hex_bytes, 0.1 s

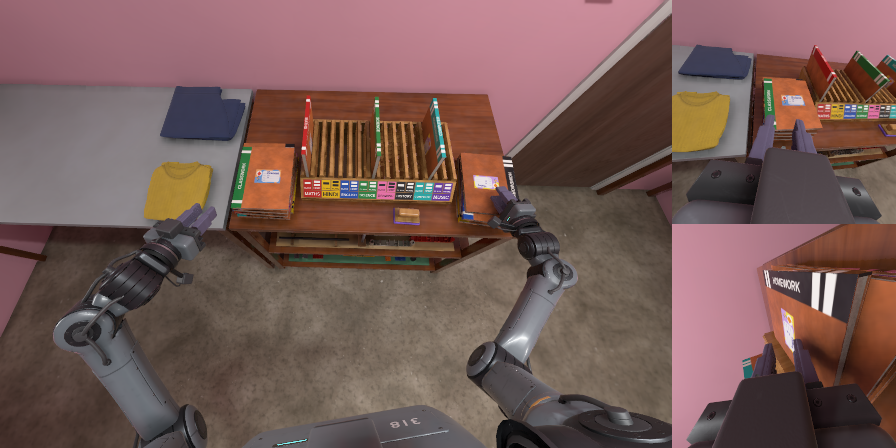R 524 694 371, -3 37 93, 4 93 -36, 28. L -317 534 238, 22 44 87, 97 0 -24, 28. Base. Camera 789, 0 93 36, 100 0 0

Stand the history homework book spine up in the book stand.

80182380E800800800B4A800800800800800800B44800800800
